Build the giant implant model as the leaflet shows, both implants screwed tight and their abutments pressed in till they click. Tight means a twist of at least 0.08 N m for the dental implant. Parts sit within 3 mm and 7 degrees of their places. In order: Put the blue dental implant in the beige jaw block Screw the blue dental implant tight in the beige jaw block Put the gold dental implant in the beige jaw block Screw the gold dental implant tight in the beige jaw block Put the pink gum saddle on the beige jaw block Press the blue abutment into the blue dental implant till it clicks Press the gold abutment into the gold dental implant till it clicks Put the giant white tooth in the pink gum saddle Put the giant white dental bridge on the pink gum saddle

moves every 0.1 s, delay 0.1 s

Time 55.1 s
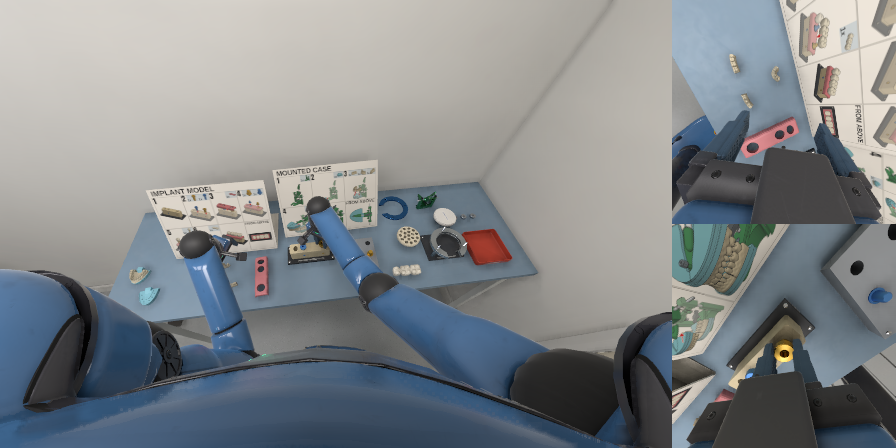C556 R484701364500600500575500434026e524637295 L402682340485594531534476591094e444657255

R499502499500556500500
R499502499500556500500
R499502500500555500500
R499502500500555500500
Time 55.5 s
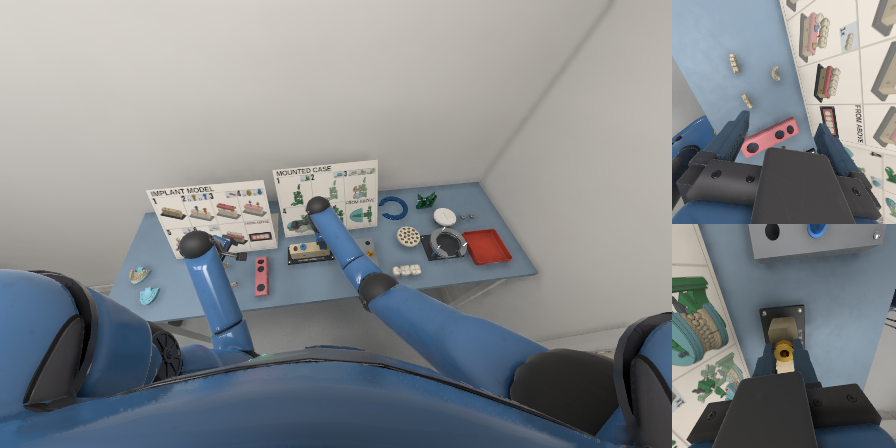C556 R484701364500600500501500400026e524637295 L402682340485594531534476591094e444657255

R499502500500553500500
R499502500500543500500
R499502500500530500515
R499502500500516500509
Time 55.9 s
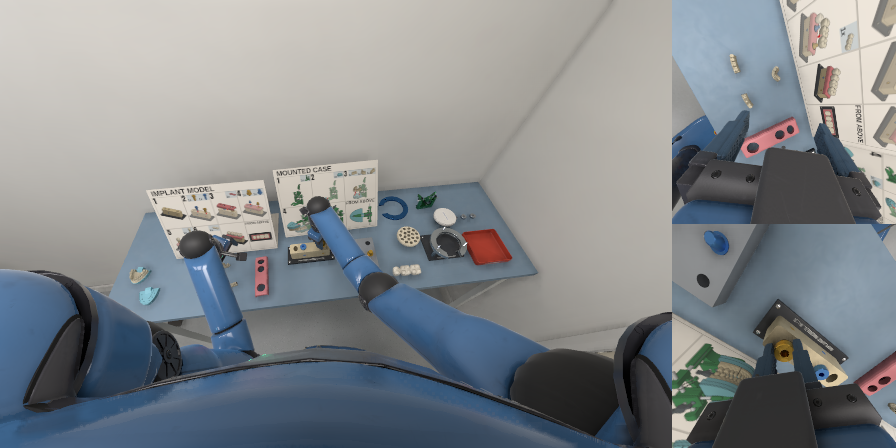C556 R484701364500600500436500423026e524637295 L402682340485594531534476591094e444657255

hold
hold
R500499500500498500500
R500499500500487500500
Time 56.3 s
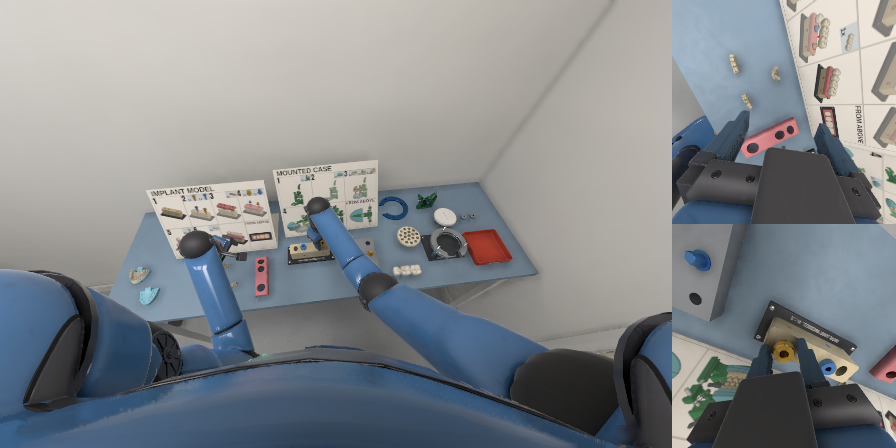C556 R484702363500600500430500428035e524637295 L402683340485594531534476591094e444657255

R500500499500473500500
R500499499500459500500
R500499500500450501500
R500500500500446501500
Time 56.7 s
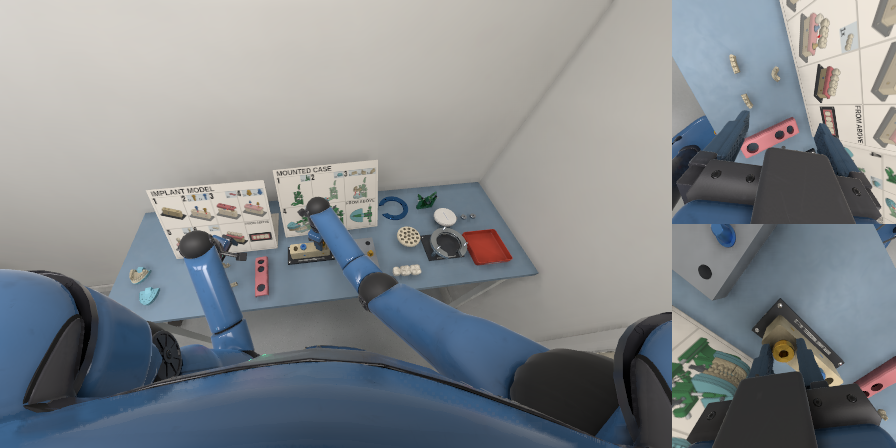C556 R484702364500600500471500404035e524637295 L402682340485594531534476591094e444657255

R500500500500445500500
R500499500500445500500
R500499500500446500500
R501500500500446500500
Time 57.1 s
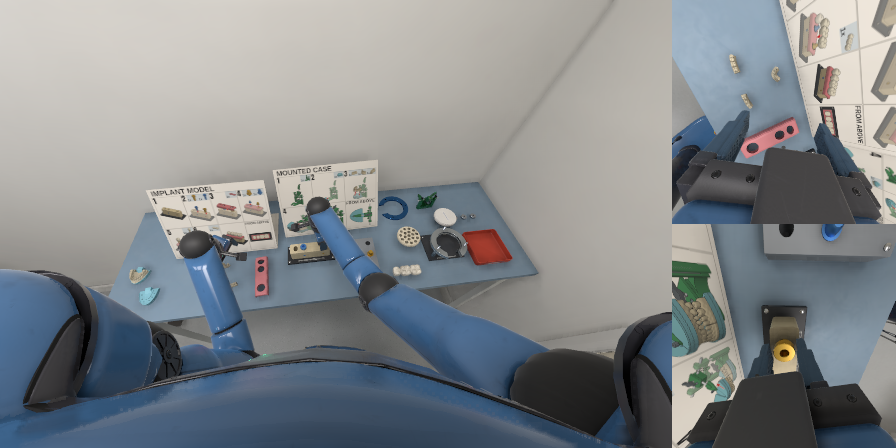C556 R484702364500600500542500409035e524637295 L402683340485594531534476591094e444657255

R500500500500445500500
R500500500500445500500
R500499500500445500500
R500499500500446500500
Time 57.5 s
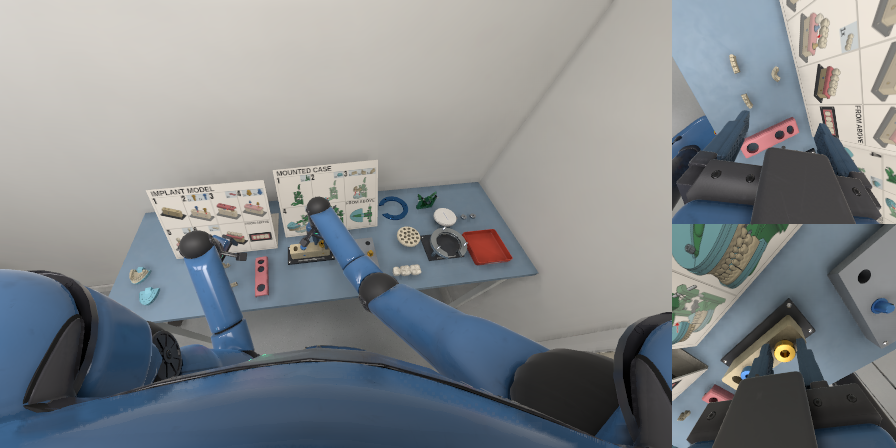C556 R484702364500600500596500470035e524637295 L402683340485594531534476591094e444657255

R500499499500446500500
R500500499500445500500
R500500500500445500500
R500499500500445500500
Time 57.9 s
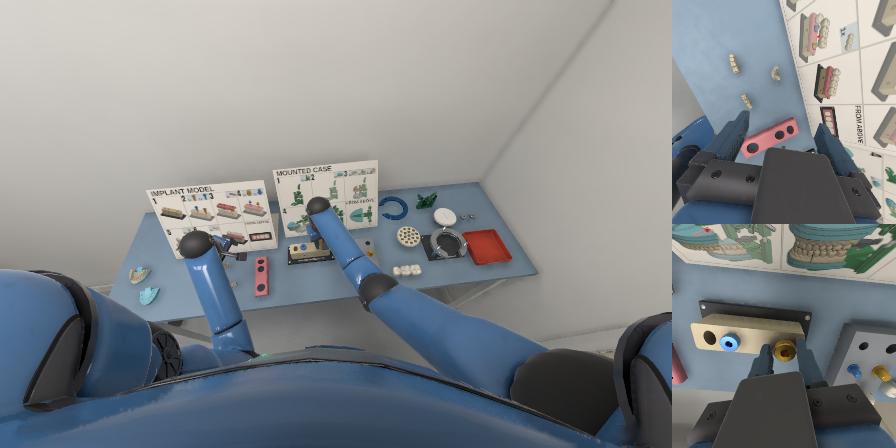C556 R484702363500600500580500559035e524637295 L402683340485594531534476591094e444657255

R500499500500445500500
R500500500500446500500
R500500500500446500500
R500499500500445500500
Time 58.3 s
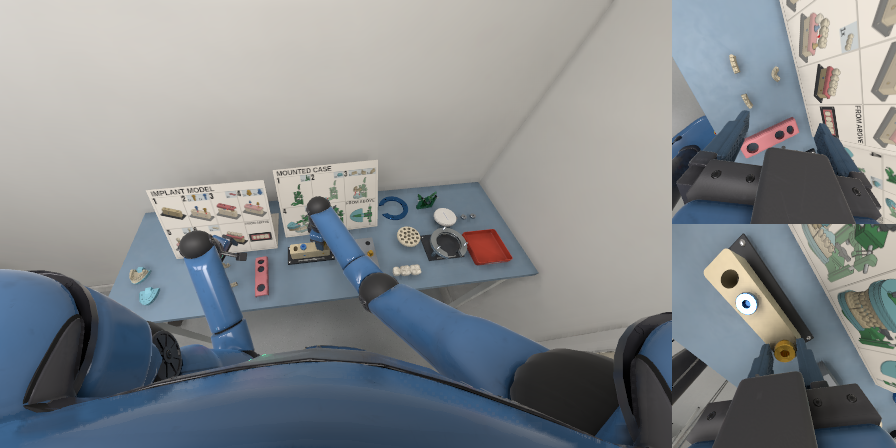C556 R484702364500600500510500599035e524637295 L402683340485594531534476591094e444657255

R500499500500445500500
R500499500500445500500
R500500499500445500500
R500500499500446500500
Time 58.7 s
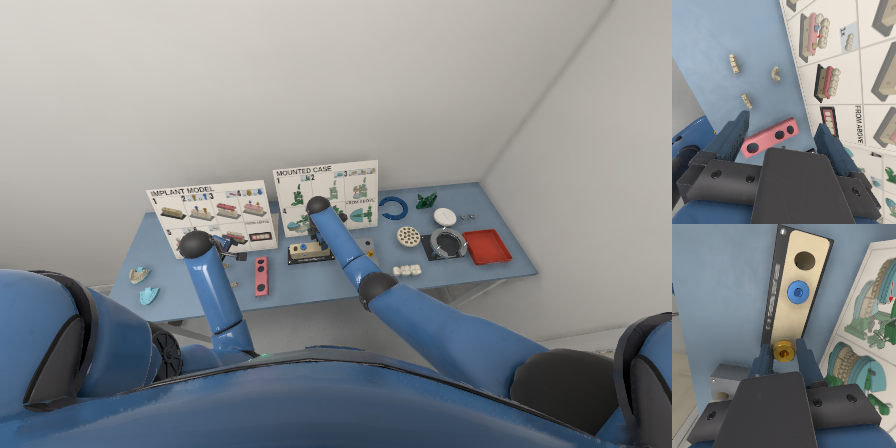C556 R484701364500600500433500574035e524637295 L402683340485594531534476591094e444657255

R501500500500447500500
R500499500500454500500
R500499500500466500500
R500499500500481500500
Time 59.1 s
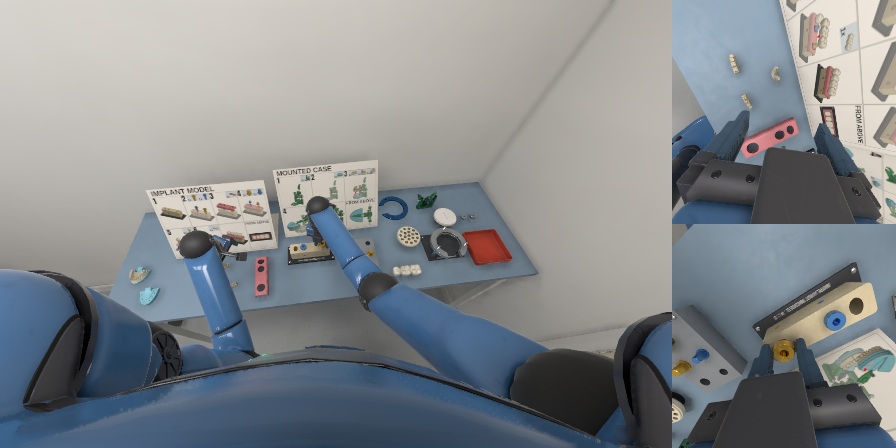C556 R484701364500600499401501510035e524637295 L402683340485594531534476591094e444657255

hold
hold
R500500500500500500465
hold
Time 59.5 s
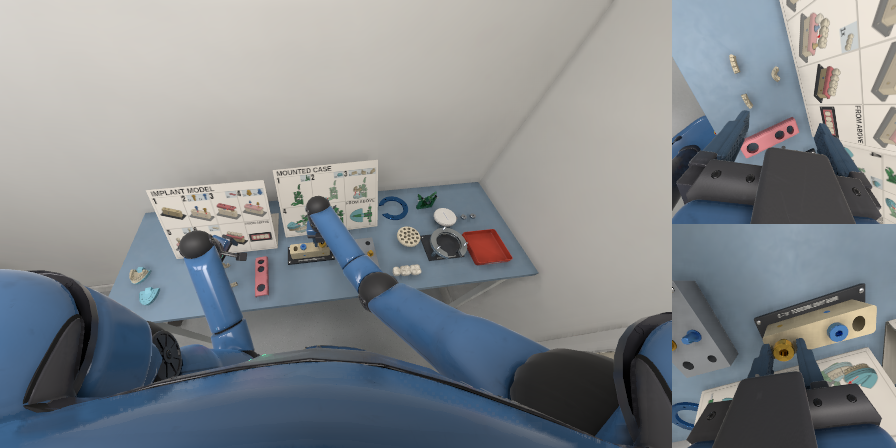C556 R484701364501600500400501499035e524636295 L402683340485594531534476591094e444657255

hold
hold
hold
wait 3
R500500500500514501500
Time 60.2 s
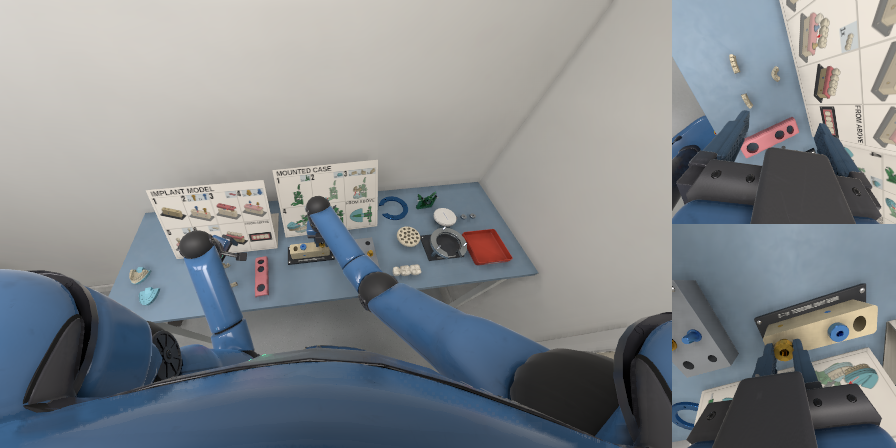C556 R484701364501600499400501499026e524636295 L402683340485594531534476591094e444657255

R500500499501529501500
R499500499501541500500
R499500499500550500500
R499500500500554500500
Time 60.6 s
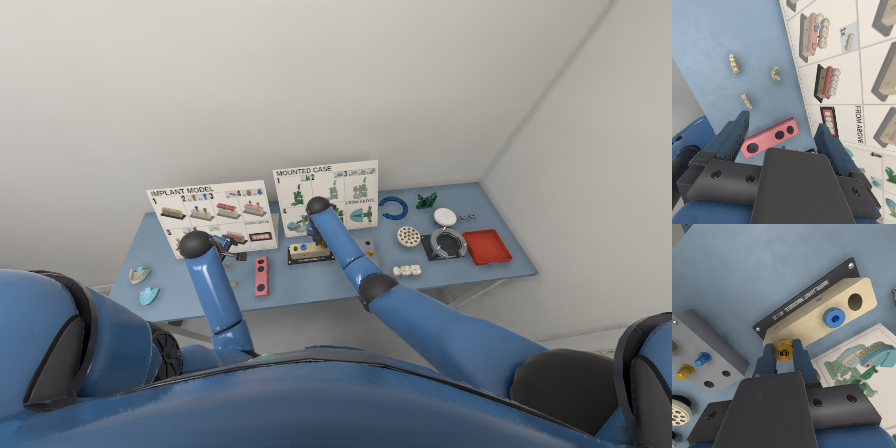C556 R484701363500600500411500546026e524637295 L402683340485594531534476591094e444657255

R499500500500555500500
R499500500500555500500
R499500500500555500500
R499500500500554501500
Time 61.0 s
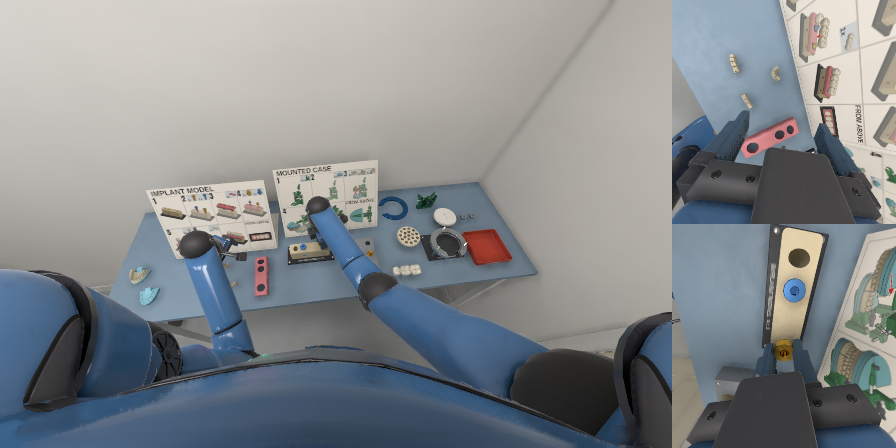C556 R484701364500600500475500597026e524637295 L402683340485594531534476591094e444657255

R499500500500554500500
R499500500500555500500
R499500500500555500500
R499500500500555500500
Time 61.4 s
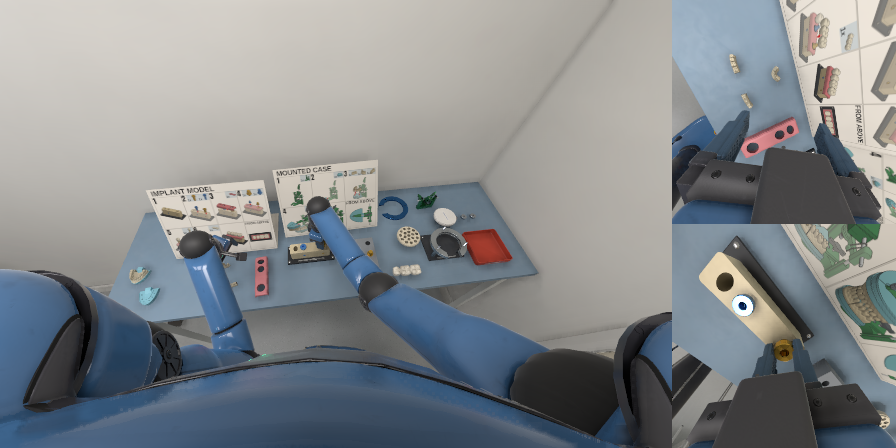C556 R484701364500600500555500584026e524637295 L402683340485594531534476591094e444657255

R499500500501555500500
R499500500501554500500
R499500500500554500500
R499500500500555500500
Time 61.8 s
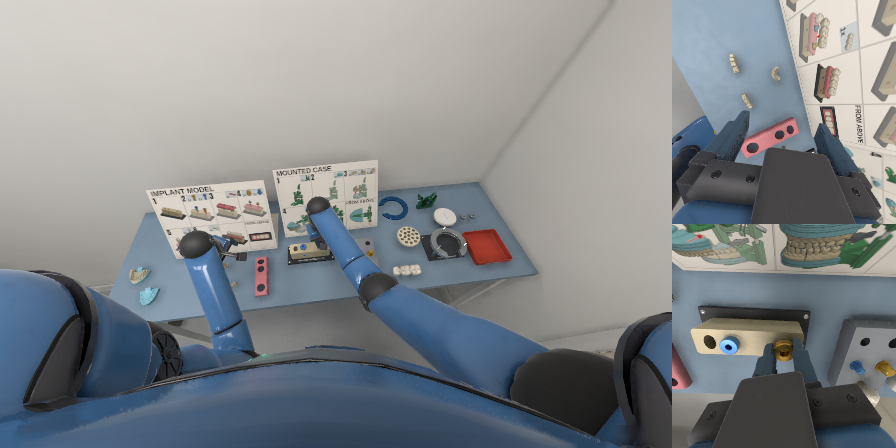C556 R484702364500600500599500516026e524637295 L402683340485594531534476591094e444657255

R499500500500555500500
R499500500500555500500
R499500500501555500500
R499500500500554500500
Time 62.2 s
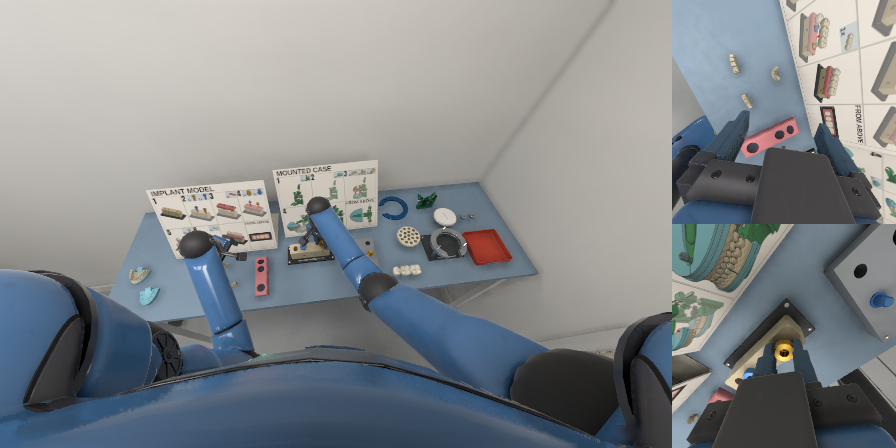C556 R484702364500600500584500446026e524637295 L402683340485594531534476591094e444657255

R500500500500554500500
R500500500500555500500
R499500500500555500500
R499500500500555500500
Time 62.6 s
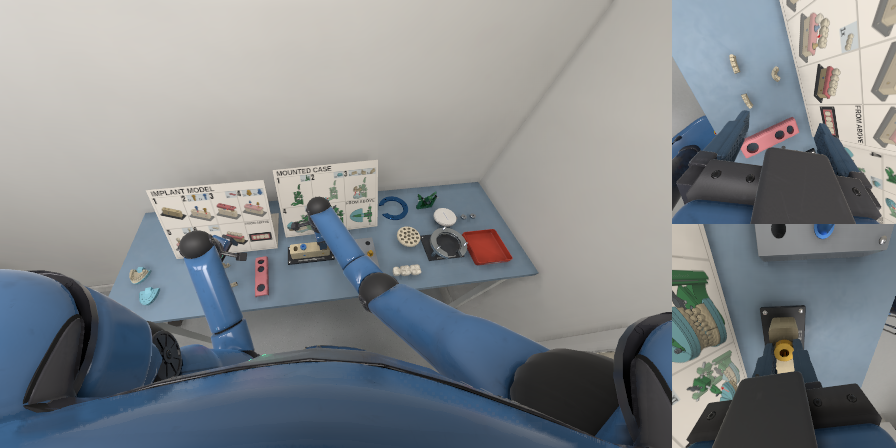C556 R484702364500600500506500400026e524637295 L402683340485594531534476591094e444657255

R499500500500553500500
R500500500500545500500
R500500500500535500514
R500500500500519500509
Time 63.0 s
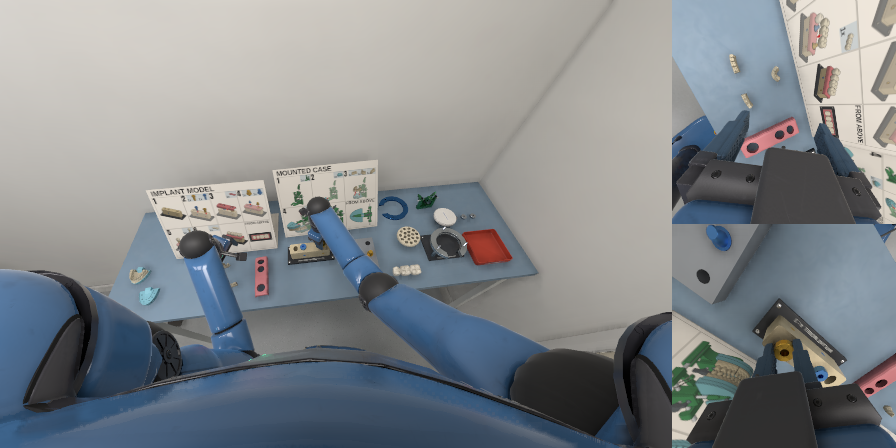C556 R484702364500600500443500418026e524637295 L402683340485594531534476591094e444657255

R499500500500506500500
hold
R500500500500498500500
R501499499500486500500
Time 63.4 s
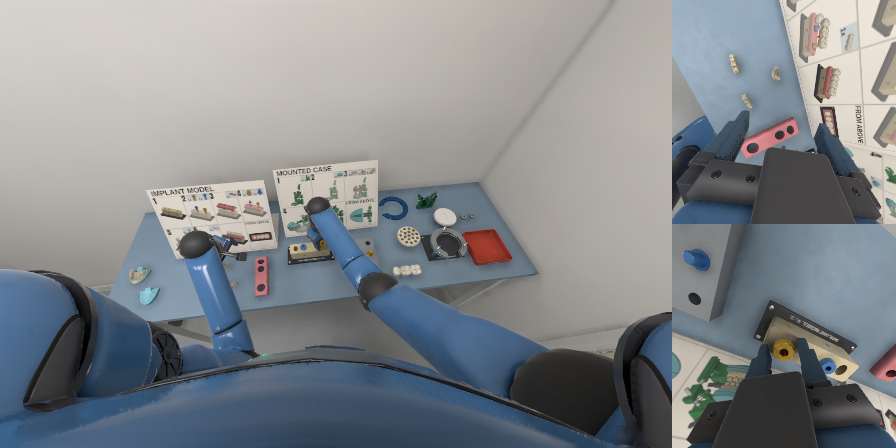C556 R484702364500600500430500429035e524637295 L402683340485594531534476591094e444657255

R501499499500472500500
R500500500500459500500
R500500500500450500500
R500500500500446500500
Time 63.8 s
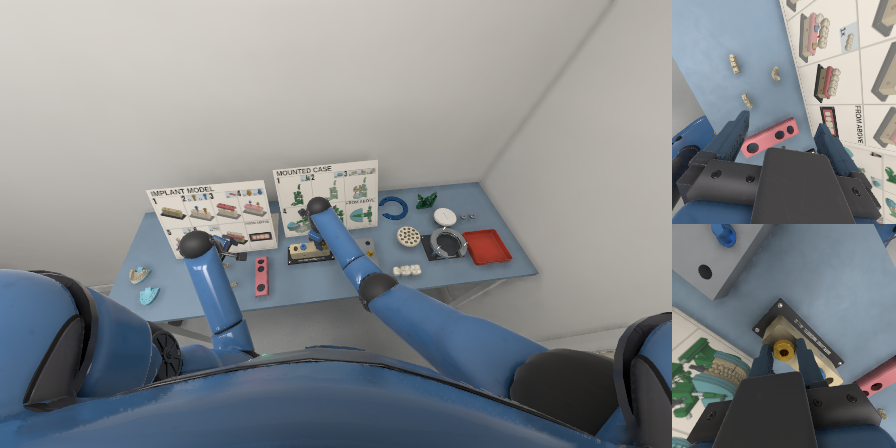C556 R484702364500600500471500404035e524637295 L402683340485594531534476591094e444657255

R500500500500445500500
R500500500500445500500
R500499500500446500500
R500499499500446500500
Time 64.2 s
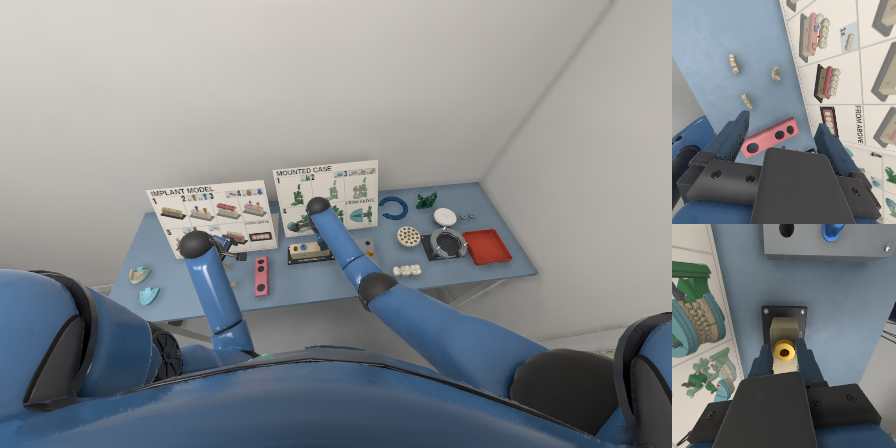C556 R484702364500600500551500414035e524637295 L402683340485594531534476591094e444657255

R500500499500445500500
R500500500500445500500
R500500500500445500500
R500500500500445500500
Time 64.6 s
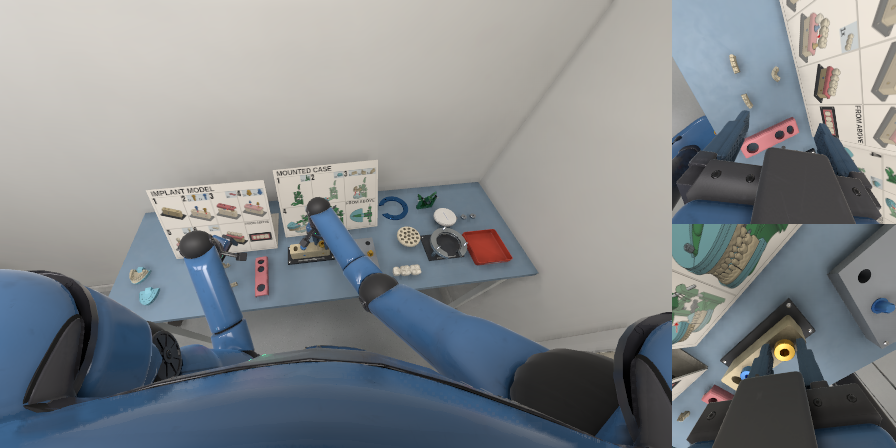C556 R484702364500600500595500470035e524637295 L402683340485594531534476591094e444657255

R500500500500446500500
R500499500500446500500
R500499500500445500500
R500500500500445500500
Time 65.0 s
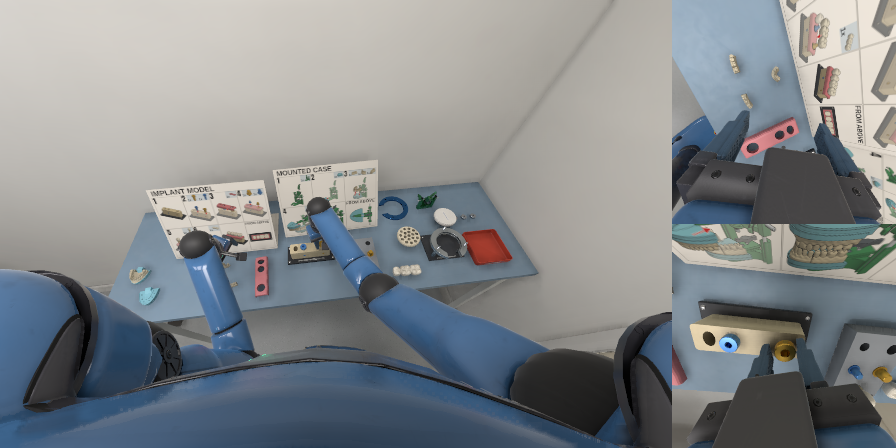C556 R484702364500600500580500559035e524637295 L402683340485594531534476591094e444657255

R500500500500446500500
R500499500500445500500
R500499499500445500500
R501500499500446500500
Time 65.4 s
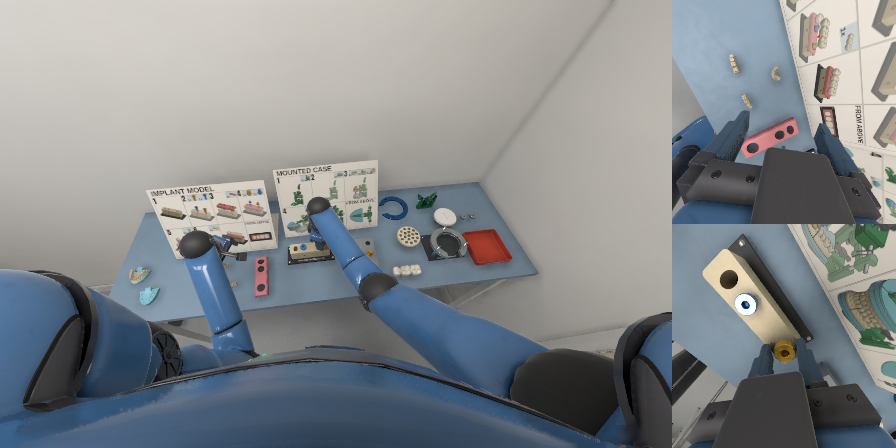C556 R484702364500600500510500600035e524637295 L402683340485594531534476591094e444657255

R501500500500446500500
R500500500500445500500
R500500500501445500500
R500500500501445500500
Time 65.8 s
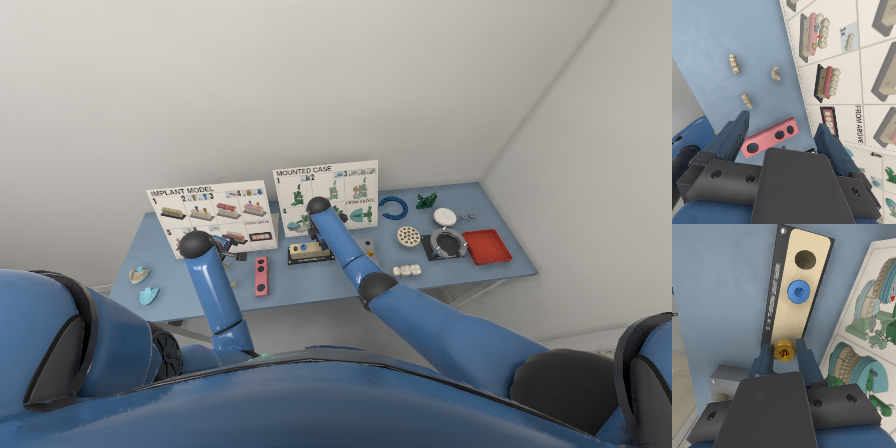C556 R484702364500600499433500574035e524637295 L402683340485594531534476591094e444657255

R500500500500447500500
R500499500500455500500
R500499500500465500500
R500500500500481500500
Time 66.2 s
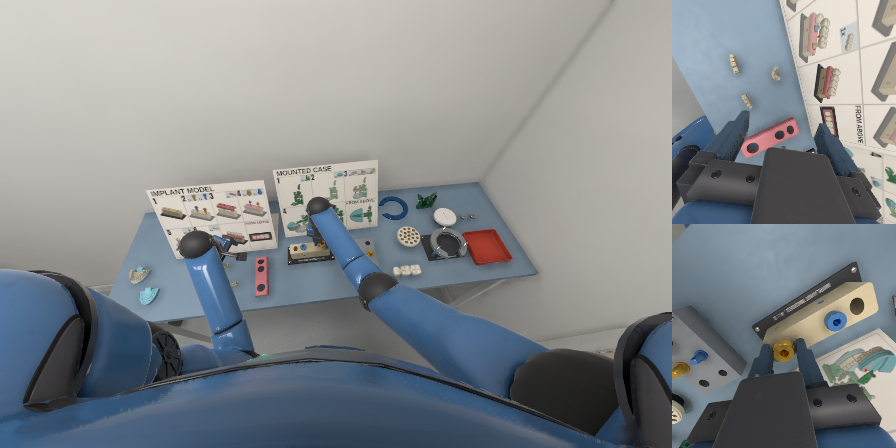C556 R484702364500600500401500510035e524637295 L402683340485594531534476591094e444657255

R500500500500494500500
hold
R500499499500500500465
hold
R500500500
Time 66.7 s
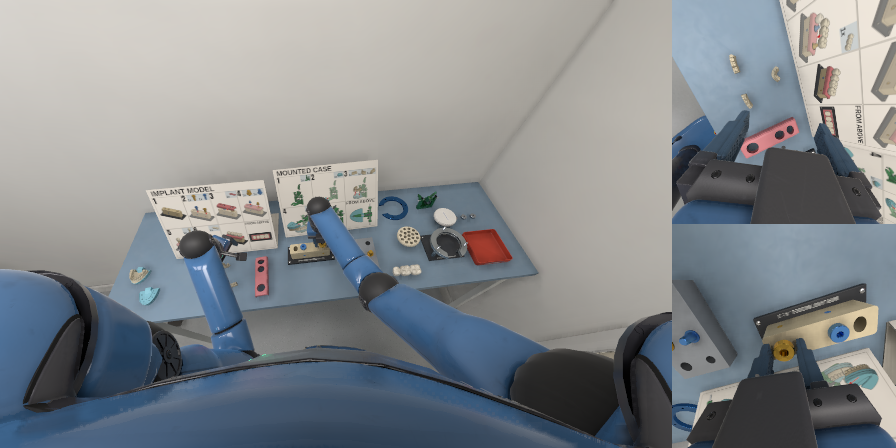C556 R484702363500600500400500499035e524637295 L402683340485594531534476591094e444657255

hold
hold
hold
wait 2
R499500500500514500500
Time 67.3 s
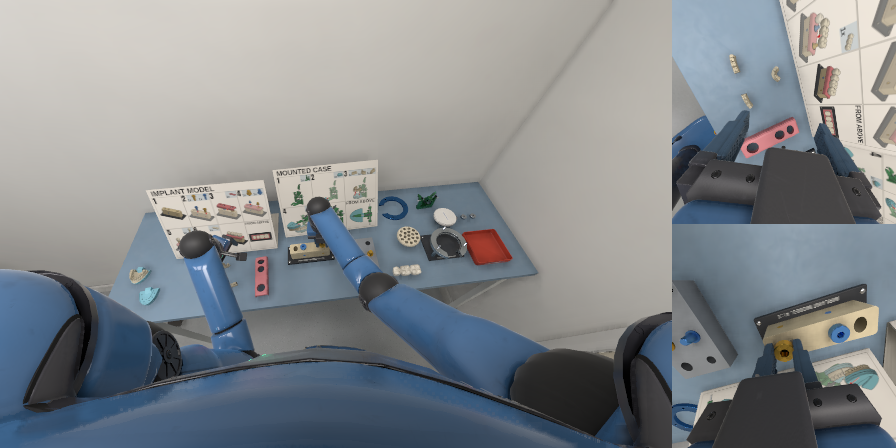C556 R484702364500600500400500499026e524637295 L402683340485594531534476591094e444657255

R499500500500529500500
R500500500500541500500
R500500500500550500500
R500500500500554500500
